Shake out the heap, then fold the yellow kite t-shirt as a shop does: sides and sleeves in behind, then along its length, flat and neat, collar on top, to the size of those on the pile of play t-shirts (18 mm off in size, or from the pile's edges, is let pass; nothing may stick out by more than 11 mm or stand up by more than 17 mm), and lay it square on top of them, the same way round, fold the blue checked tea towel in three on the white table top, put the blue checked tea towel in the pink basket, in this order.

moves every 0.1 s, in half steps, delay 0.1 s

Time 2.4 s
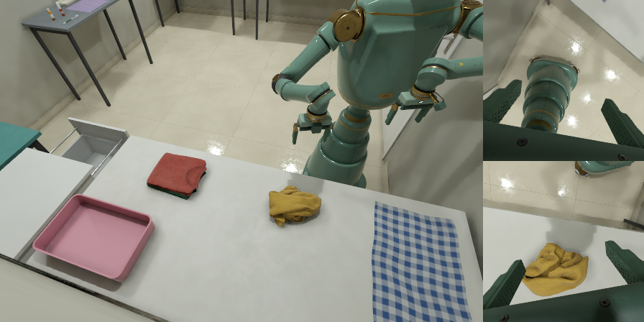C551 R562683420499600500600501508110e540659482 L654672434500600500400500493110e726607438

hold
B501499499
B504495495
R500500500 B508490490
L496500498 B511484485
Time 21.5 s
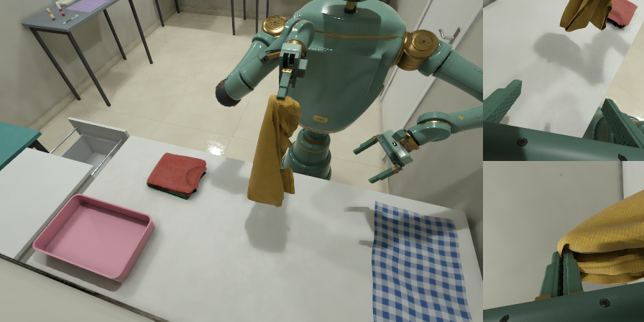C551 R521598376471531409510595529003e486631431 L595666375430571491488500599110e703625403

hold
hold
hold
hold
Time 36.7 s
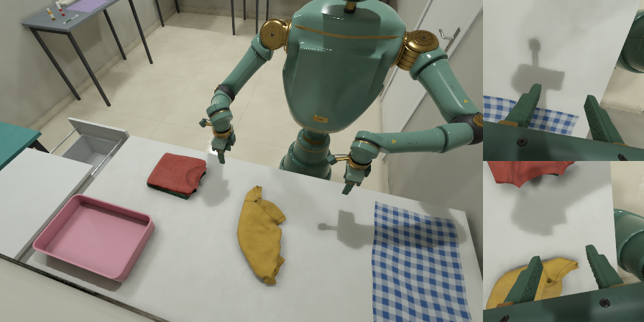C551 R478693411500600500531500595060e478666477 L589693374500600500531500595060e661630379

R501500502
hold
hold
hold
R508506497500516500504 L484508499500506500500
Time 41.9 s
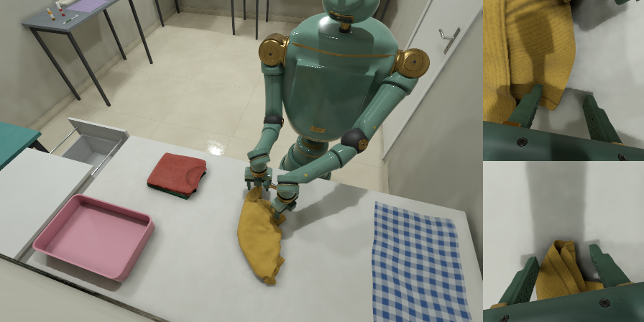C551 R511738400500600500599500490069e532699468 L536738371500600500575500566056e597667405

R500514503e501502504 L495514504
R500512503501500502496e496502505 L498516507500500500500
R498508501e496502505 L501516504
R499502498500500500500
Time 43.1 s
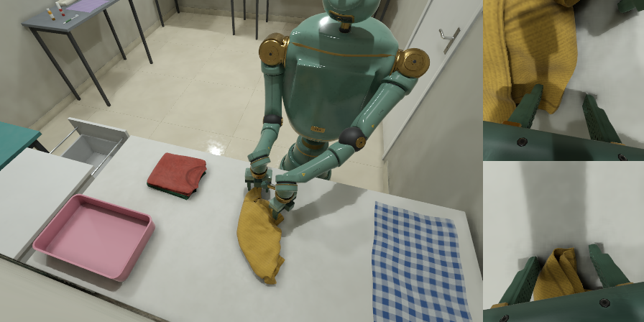C551 R512741400500600500599500489068e532699468 L534739371498600498574503567056e596667405

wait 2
R497502500 L506512505
R497504500500500500491 L506510505504500495493
hold
R500504500
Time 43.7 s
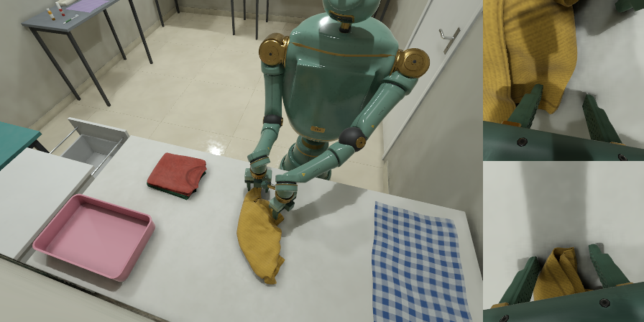C551 R511741400499600500599501489059e532699468 L534739371498600498574502567049e596667405

hold
hold
R500504500499500498492 L508510504502500496493
hold
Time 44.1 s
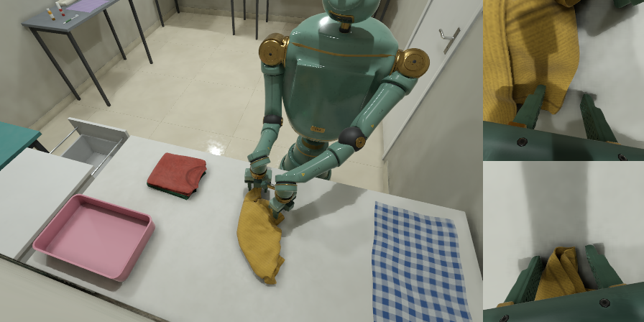C551 R511741400499600500599501489051e532699468 L534739371498600498574502567042e596667405

R500504500500500500491 L508510504502500496493
hold
R503504500502500499490 L507510502503500498493
R503504500502500499490
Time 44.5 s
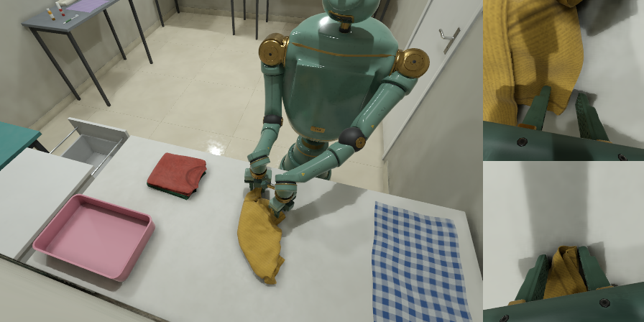C551 R511741400499600500599501489033e532699468 L534739371498600499574502567029e596667405

hold
L508510504502500496500
R500504500499500498490 L507510502502500496492
R500504500499500498490
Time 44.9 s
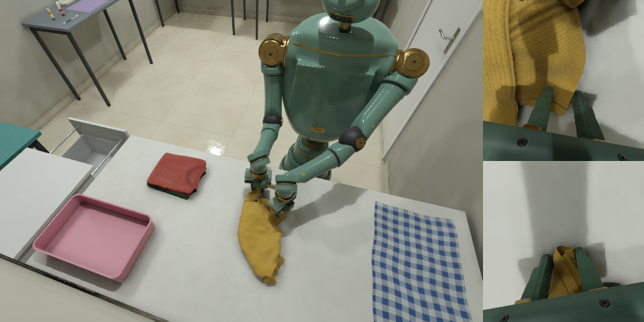C551 R511741400500600500599500489023e532699468 L534739371498600499574502567021e596667405

R500504500500500500503
hold
hold
R498504501500500500490 L507510502502500496490
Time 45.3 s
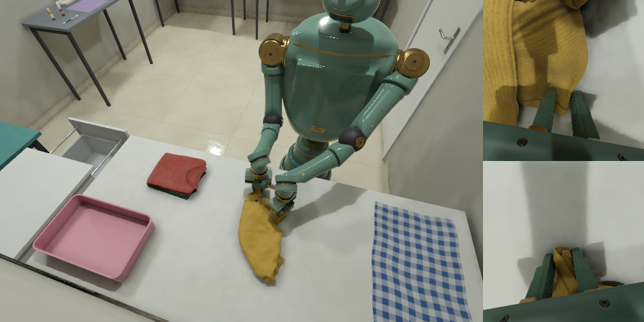C551 R511741400499600500599501489025e532699468 L534739371498600499575502567021e596666405

R498504501500500500490 L507510502502500496490
R499500498 L500500500500500500500
hold
L500502500500500500503
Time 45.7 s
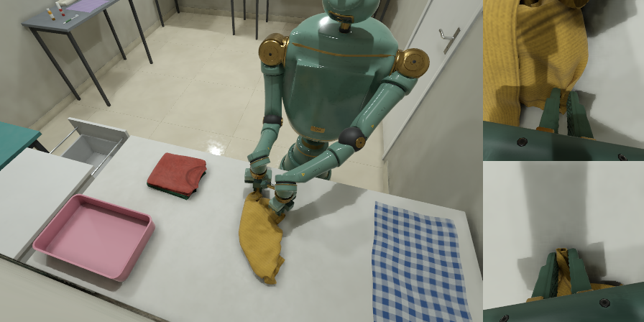C551 R511741400500600501599501489015e532699468 L533739371498600499575502567011e596667405

hold
L503502500
R500500500500500500492 L503502500502500499493
hold
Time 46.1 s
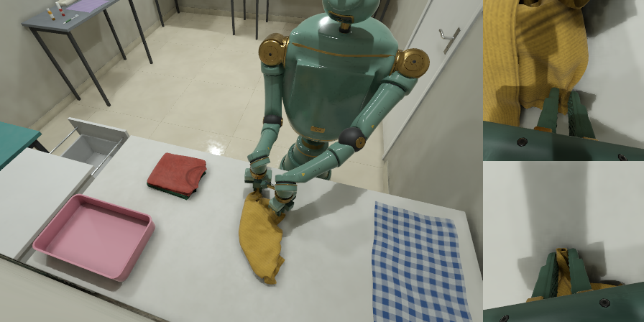C551 R511741400499600500599501489015e532699468 L533739371498600499575502566004e596666405

R500500500500500500492 L504504502500500497495
L504504502500500497500
L504504502502500496500
hold
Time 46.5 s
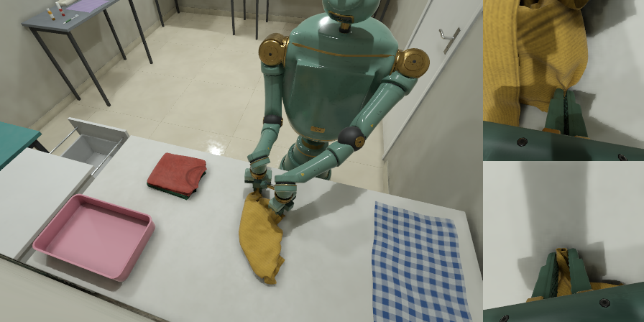C551 R511741400499600500599501489006e532699468 L534739371500600500575500566002e595665406

hold
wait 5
R501500502
R502500503
hold
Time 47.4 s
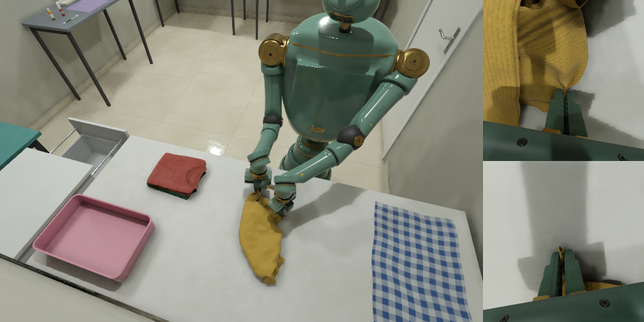C551 R511741400499600500599501489006e532699468 L534739371500600500575500566002e594665406

hold
hold
R500478500500486500500 L506486501502496499500
R500456500500472500500 L508466501502492499500
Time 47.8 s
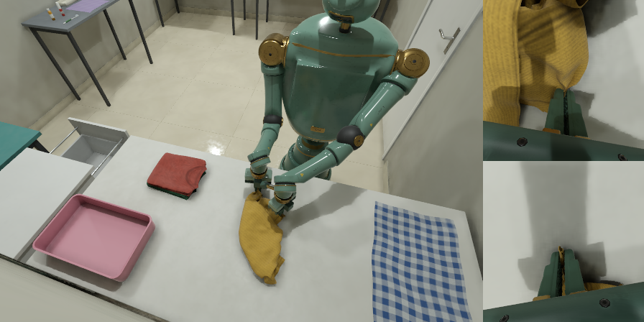C551 R511740400500600500600501493006e531699468 L534738371500600500574500567002e595666405

R499446498500466500500 L510454500500492500500
R499444498499466498500e425492496 L514452499500492500500
R497442500499466498500 L516448498502492499500
R497442500500468500500e404478489 L518446497499492498500
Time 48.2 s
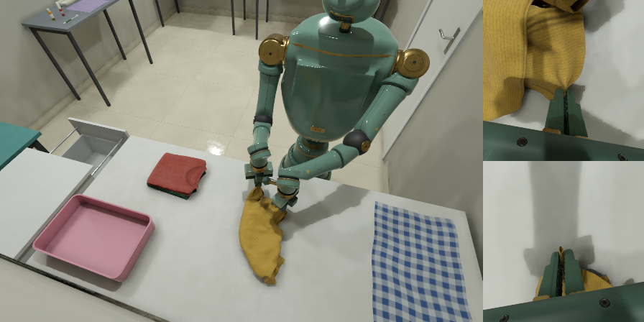C551 R511728400499600499599501517006e516698468 L537728371500600500570500572002e601669403

R498440497495468504500e402470488 L521442495494488502500
R495436496490466507500e407464489 L527440493488484507500
R494434495489466508500 L533436491484482509500
R492434493489468508500 L539434489484480509500
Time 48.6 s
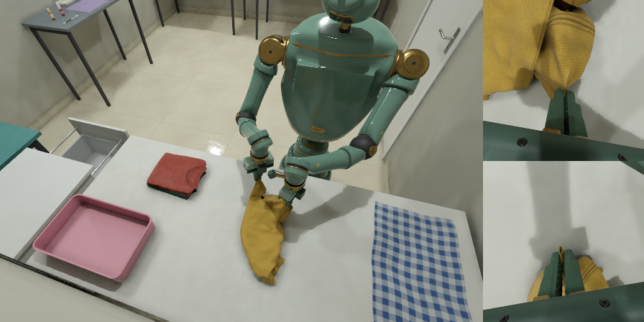C551 R509714398495600493591508540006e497691465 L542715369495600491562510578002e610675402

R493432490490468510500 L545432487484480509500
R490432487490468510500 L549430486484480509500
R490430487489468508500 L552426484483480508500e546502478
R492428486487468510500 L554424482483480508500e560478450
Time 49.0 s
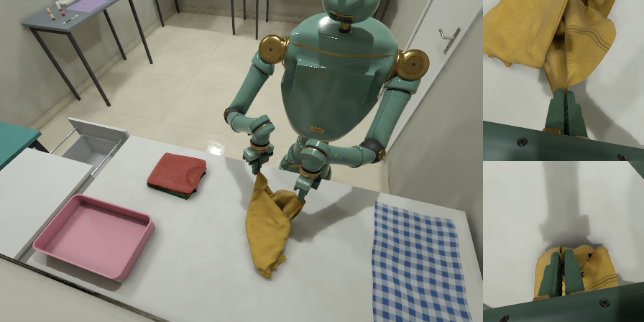C551 R508699396491598483578518559006e485682461 L552700366490597478548524584002e619678400

R494426485487468510500 L556424481484480509500e575452430
R495428486487468510495 L554426482484480509500e578432424
R495428486487468510500 L550426483484482509500e574420428
R495428486488470511500 L545424484484482509500e566416438
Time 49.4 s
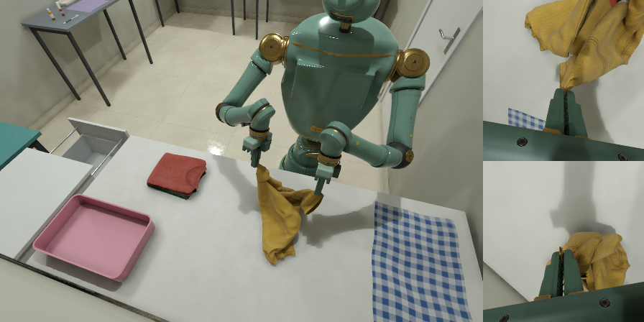C551 R506683392489595471560530574004e478673456 L563684362487592464534538586002e635666385

R495426486484478512500 L542424483482488509500e560416450
R495426486478488514500 L539424486480496507500e552430466
R495428486475494513500 L538424487479498508500e548440477
R496426485475494513500 L536424485476500508500e546438481
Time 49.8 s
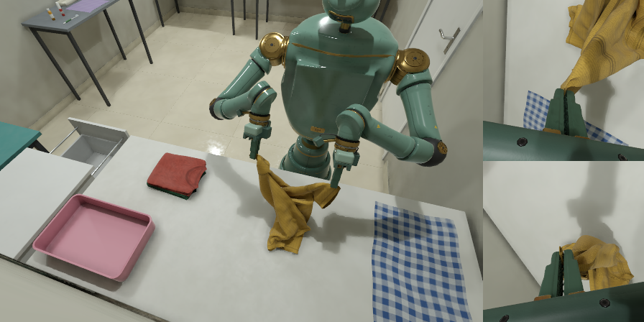C551 R505667389484588456548546575004e473664452 L572667359483585450526553581002e647650377

R499426486476494515500 L534424485476500508500
R501426484476494515500 L534424485478500507500
R501424484474494515500 L534422485478500507500
R502424486474492515500 L532422486476500508500
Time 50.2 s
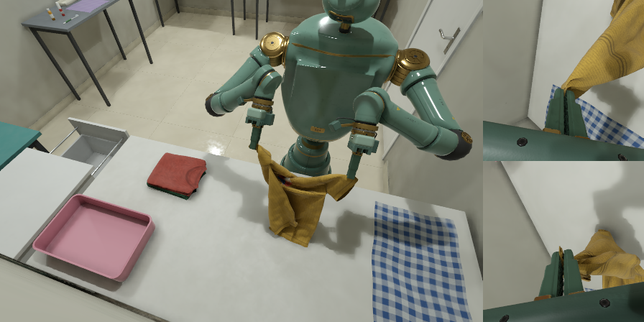C551 R505651386477577440539564567004e471656448 L579651356479574436523567570002e655640375

R502422486475492516500 L530422487476500508500e527474500
R504422485476494515500 L530424487476500508500e524478502
R505422484475494513500 L530424487476498508500e524478502
R506422485474494515500e501468482 L529422489476498508500e521478502
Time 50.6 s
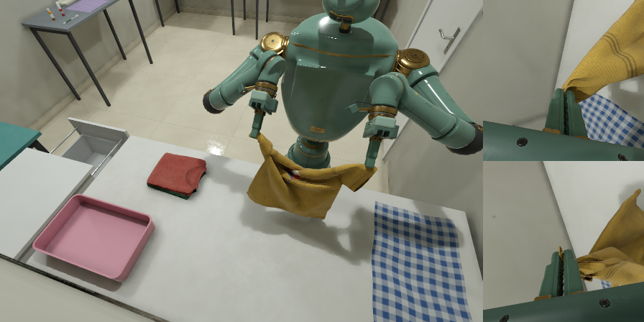C551 R506634382473562426528578556004e471649443 L586635353475560424519580557002e661634375

R508420487474494515500 L526420488476500508500
R508418487474494515500 L526420488476500508500
R508418487474492515500 L526420488476500508500
R508424487476494515500 L523424491476500508500
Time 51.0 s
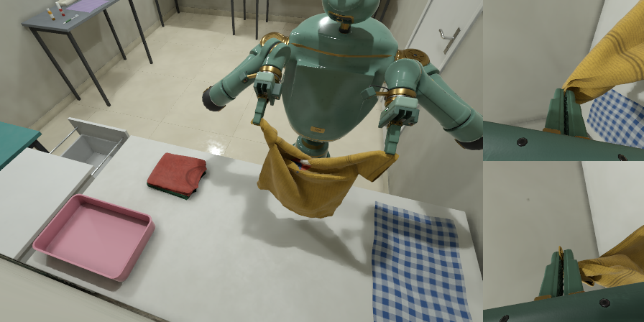C551 R507617379471544415516590541004e473643438 L592617350472545415514589542002e666630376

R505454494486496508500 L515454496484500505500e504500502
Le498504501
R500500500
R500500500498500501500
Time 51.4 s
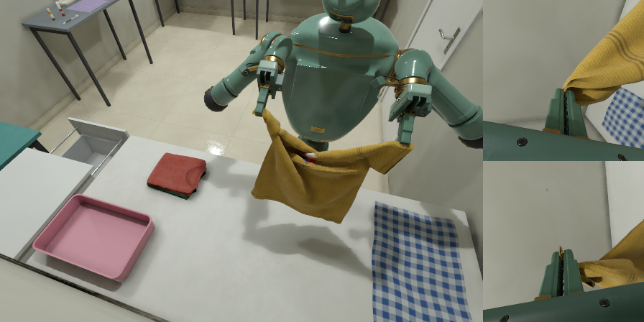C551 R508611378471538412512593536004e474642437 L593611350471538412512593536002e666630376

hold
hold
hold
hold
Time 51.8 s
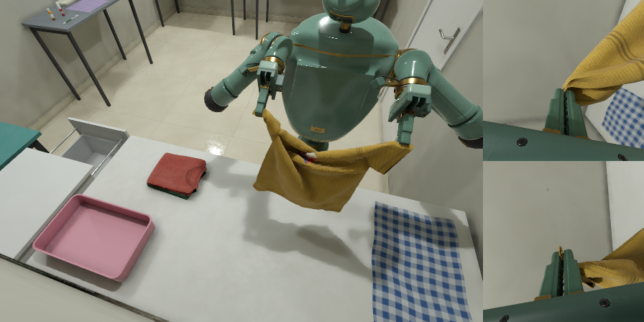C551 R508611378471537412511593536004e474642437 L593612350471538412512593536002e666630376

L500498500
hold
hold
hold
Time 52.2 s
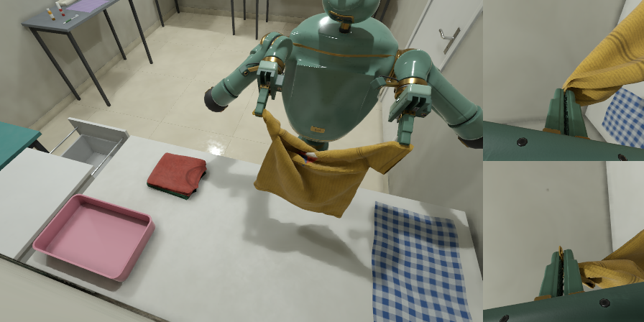C551 R508611378471537412511593536004e474642437 L593611349471538412512592536002e666630376

hold
hold
hold
hold
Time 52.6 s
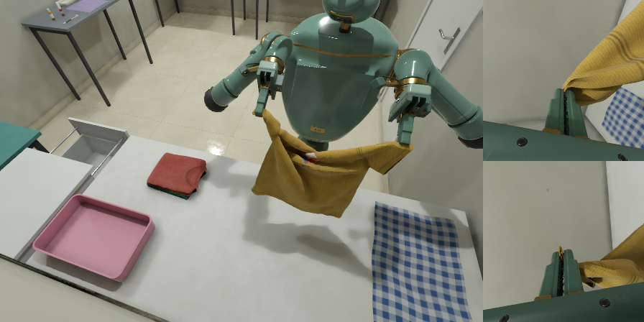C551 R508611378471537412511593536004e474642437 L593611349471538412512592536002e666630376

hold
hold
hold
hold
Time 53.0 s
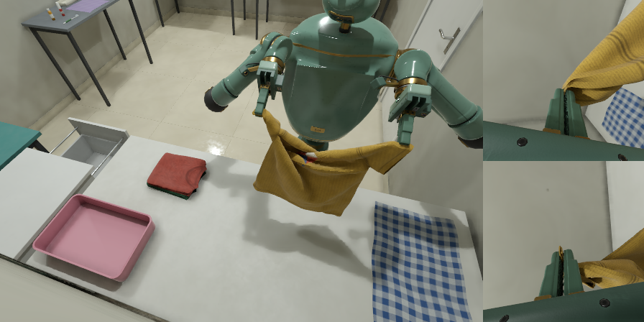C551 R508611378471537412511593536004e474642437 L593611349471538412512592536002e666630376

hold
hold
hold
hold
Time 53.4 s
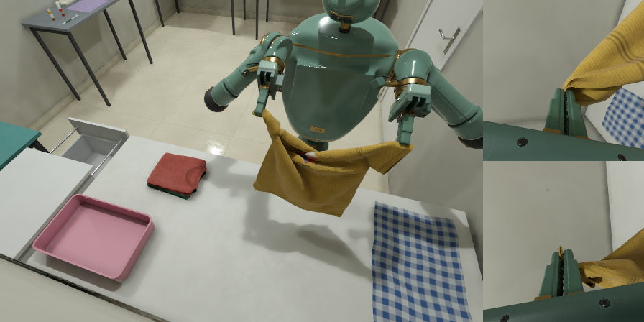C551 R508611378471537412511593536004e474642437 L593611349471538412512592536002e666630376

hold
hold
hold
hold
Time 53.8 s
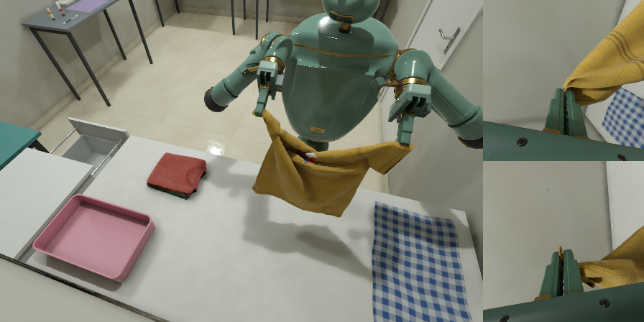C551 R508611378471537412511593536004e474642437 L593611349471538412512592536002e666630376

hold
hold
hold
hold
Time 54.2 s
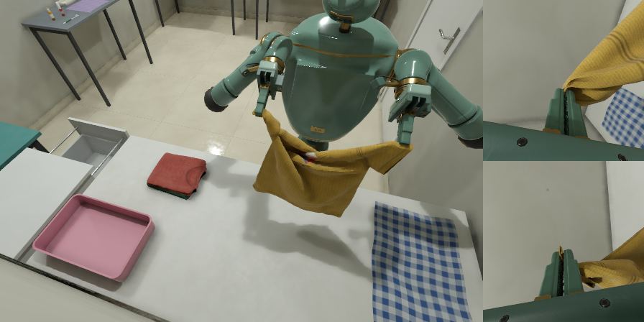C551 R508611378471537412511593536004e474642437 L593611349471538412512592536002e666630376

hold
R501496502 L500496503
R504480499 L497480502
R505458494 L492458499
R496434468e515452474 L484434472
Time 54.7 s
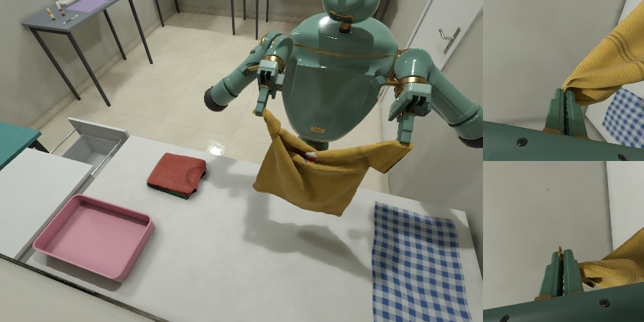C551 R508608378471537412512593536004e474637435 L593609349471538412512592536002e665626375

R486422444 L478422447
R487446455 L485446456
R498494491 L497492490e489508498
R516582548 L516580548e534548509
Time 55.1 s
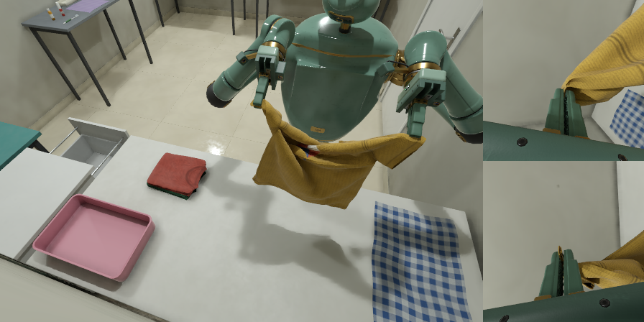C551 R506597369471538412512592536004e478632430 L589597341471539412512592537002e658623374

R526648585 L529648586e563574521
R520614565 L520614565
R506530515 L505530516
R485422454 L485422454
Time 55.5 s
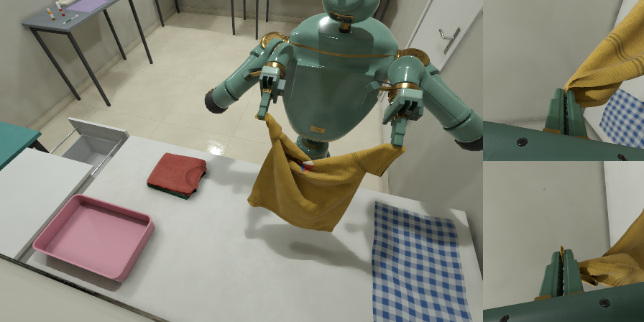C551 R510618381471536411511593535004e473645439 L593618354471537412512593535002e667633376

R474350417e536402438 L474350417e435430479
R482384441 L482384441
R497466490496500501500 L496468488
R516578548 L516578548
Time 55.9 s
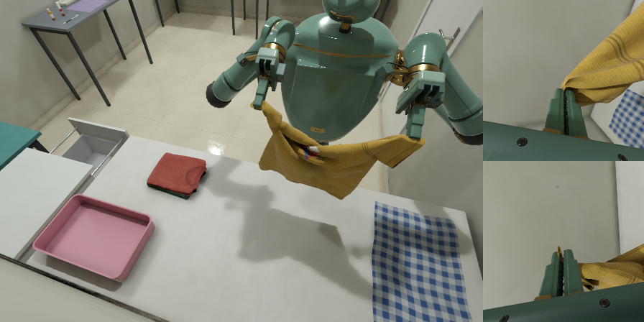C551 R506597369471538412512592537004e478632430 L589597341471539413512592537002e658623374

R526648583 L528648584e564572520
R519616563 L522614563e545556517
R507540522 L507540520
R496488488 L495488486
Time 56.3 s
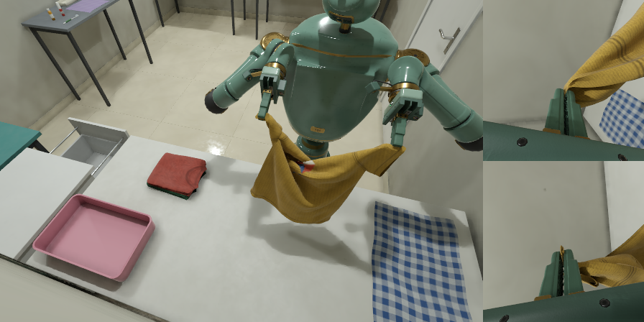C551 R510618381471536411511593534004e473646439 L594618354471537412512593535002e667634377

R491466474 L491466474
R494464482 L495464484
R499472496 L499472496
R500484503 L500482503
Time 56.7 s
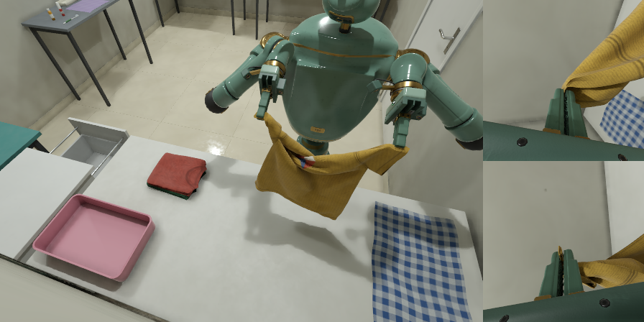C551 R509612377471537412512593536004e475642436 L592613350471538412512592536002e665630375

hold
hold
hold
hold
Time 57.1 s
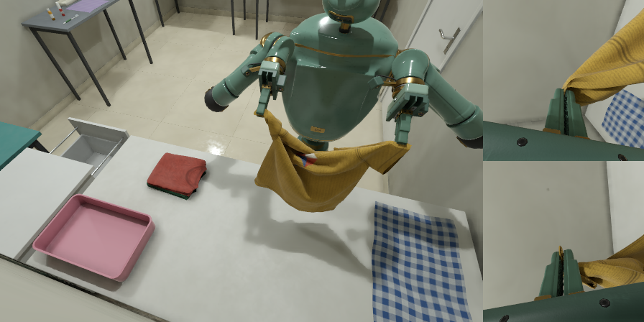C551 R509611377471537412511593535004e474641436 L592611350471538412512592536002e665629375

hold
hold
hold
hold
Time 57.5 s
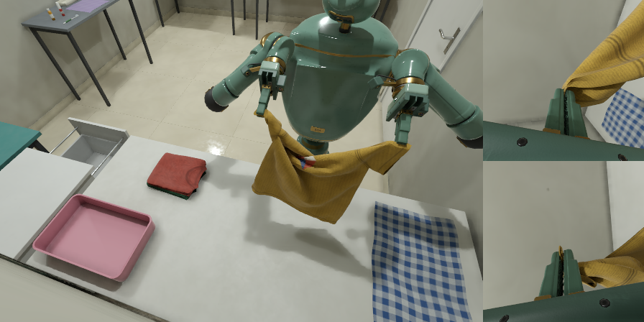C551 R509611378471537412511593535004e474641436 L592611350471538412512592536002e665629375

hold
hold
hold
hold
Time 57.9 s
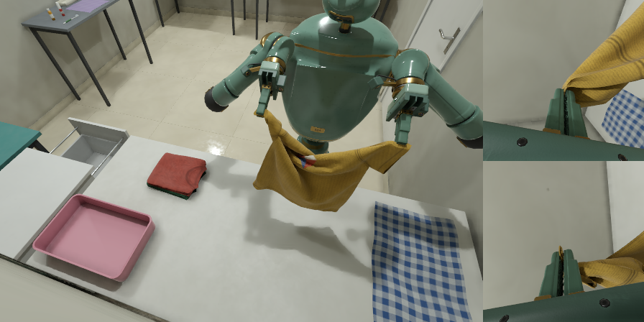C551 R509611378471537412511593535004e474641436 L592611350471538412512592536002e665629375

hold
hold
hold
hold
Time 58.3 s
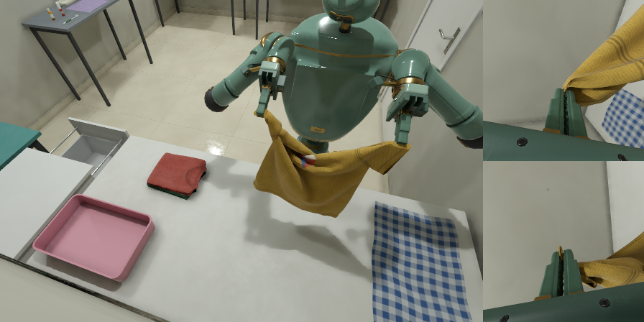C551 R509611378471537412511593535004e474641436 L592611350471538412512592536002e665629375

hold
hold
hold
hold
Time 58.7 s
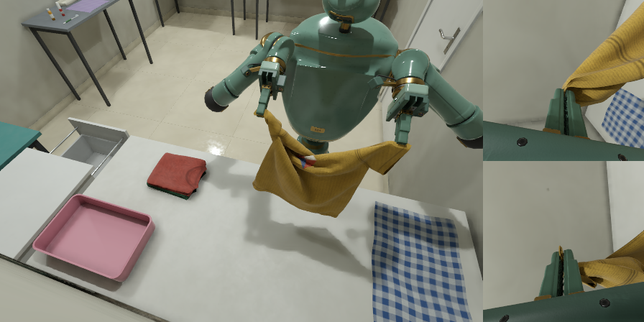C551 R509611378471537412511593535004e474641436 L592611350471538412512592536002e665629375

hold
hold
hold
hold
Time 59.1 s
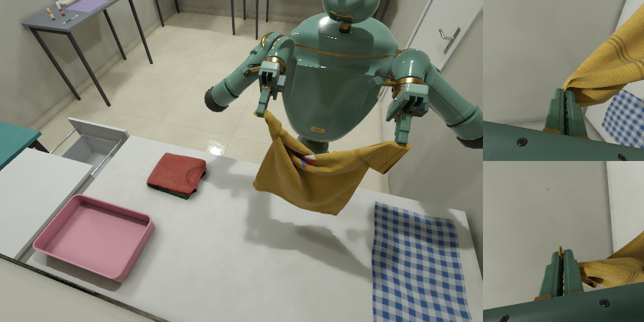C551 R509611378471537412511593535004e474641436 L592611350471538412512592536002e665629375

hold
hold
hold
hold
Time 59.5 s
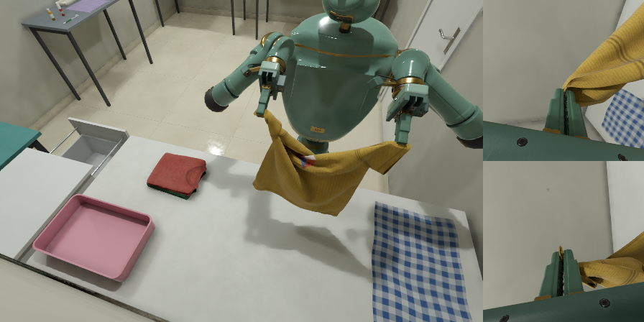C551 R509611378471537412511593535004e474641436 L592611350471538412512592536002e665629375

hold
hold
hold
hold
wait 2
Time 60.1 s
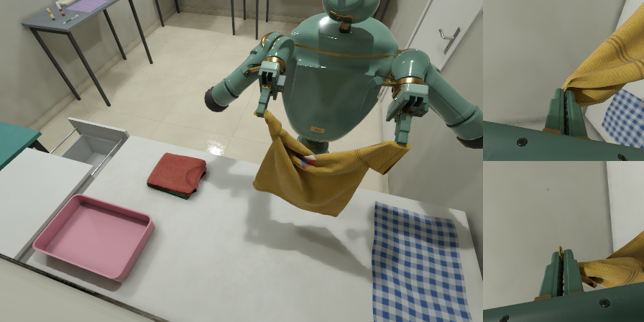C551 R509611378471537412511593535004e474641436 L592611350471538412512592536002e665629375

B496498500
B486494500
B473489500
B462485500
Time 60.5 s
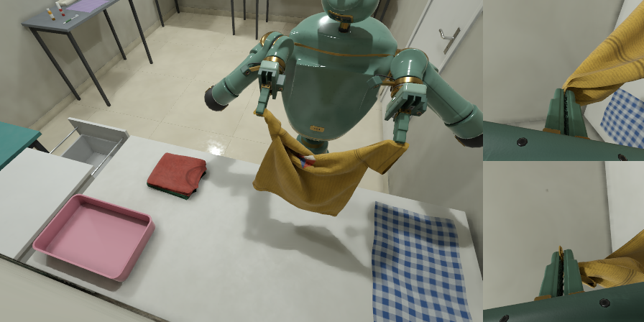C551 R508612385471537412511593536004e474641442 L591612358471538412512592536002e664630382

B455483500
B455482500
B460484500
B468487500
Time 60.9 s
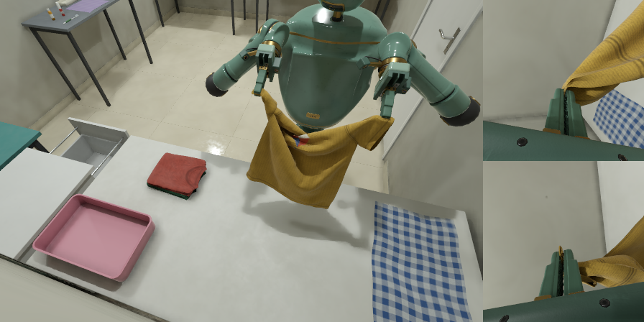C551 R508611405471537412511593535004e473641462 L591611377471538412512593536002e663629402

B480492500
hold
L502502493
R502502493
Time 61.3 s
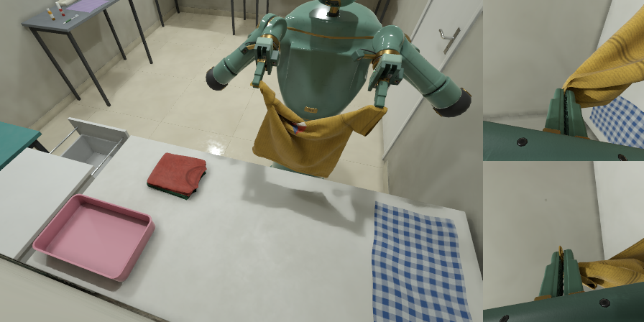C551 R507611410471537412511593535004e473641468 L590611382471538412512593536002e663629407

hold
hold
hold
hold
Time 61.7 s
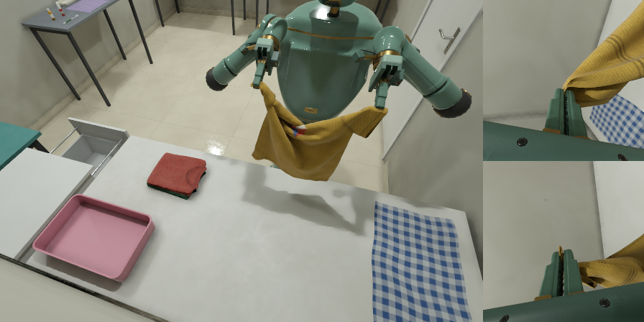C551 R507611410471537412511593535004e473641468 L590611382471538412512593536002e663629408

hold
hold
hold
hold
